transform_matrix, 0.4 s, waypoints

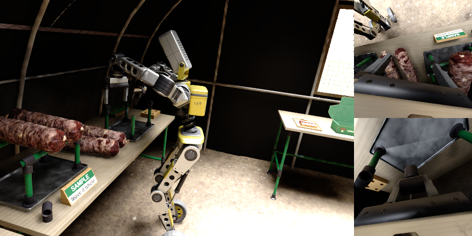R 373 -256 248, 28 -30 -91, 73 69 0, 48. L 382 349 388, 0 0 -100, 64 77 0, 110. Base. Camera 98 1641 732, -3 -95 -30, -99 0 11
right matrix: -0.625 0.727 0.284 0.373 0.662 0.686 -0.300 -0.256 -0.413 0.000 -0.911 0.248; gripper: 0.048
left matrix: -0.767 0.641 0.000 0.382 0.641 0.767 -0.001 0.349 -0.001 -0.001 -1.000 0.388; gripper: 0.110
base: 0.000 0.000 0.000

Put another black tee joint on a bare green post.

right matrix: -0.868 0.313 0.385 0.358 0.285 0.950 -0.128 -0.107 -0.406 -0.001 -0.914 0.250; gripper: 0.038
left matrix: -0.767 0.641 0.000 0.382 0.641 0.767 -0.002 0.349 -0.001 -0.001 -1.000 0.388
